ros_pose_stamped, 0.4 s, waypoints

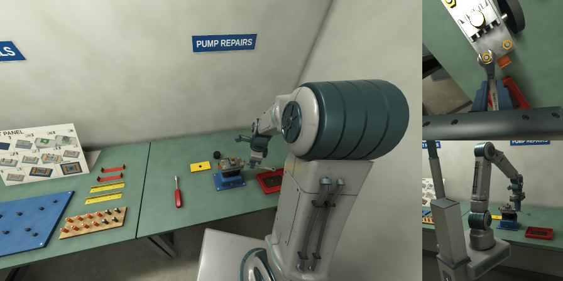R 457 49 171, 1 -1 -100, 100 -8 1, 14. Base. Head 11 43. Camera 7 165 724, 72 14 -68, 19 -98 0
pose: {position: {x: 0.4574, y: 0.0485, z: 0.1712}, orientation: {x: 0.734, y: 0.680, z: -0.001, w: 0.005}}
gripper: {position: 0.0138}
base: {forward: 0.0000, left: 0.0000, turn_left: 0.000}
head: {pan: 0.189, tilt: 0.751}

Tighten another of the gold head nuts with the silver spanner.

pose: {position: {x: 0.4292, y: 0.0589, z: 0.1720}, orientation: {x: 0.898, y: 0.440, z: -0.003, w: 0.001}}
gripper: {position: 0.0000}
base: {forward: 0.0001, left: 0.0000, turn_left: 0.000}
head: {pan: 0.187, tilt: 0.751}
